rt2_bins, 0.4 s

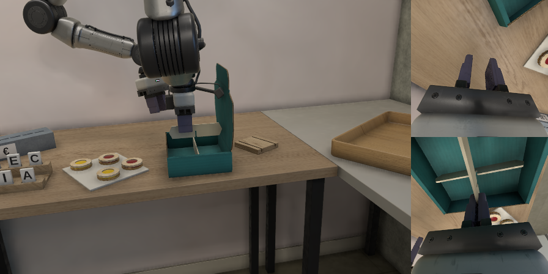R 158 -6 899, 0 0 -100, -26 -97 0, 2. L 138 195 914, 11 -20 -97, -87 -49 0, 26. Base. Camera -139 -894 1181, 35 88 -32, 92 -39 -4

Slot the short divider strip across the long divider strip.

0 128 128 114 128 128 128 255 128 128 128 128 128 128 183 128 128 128
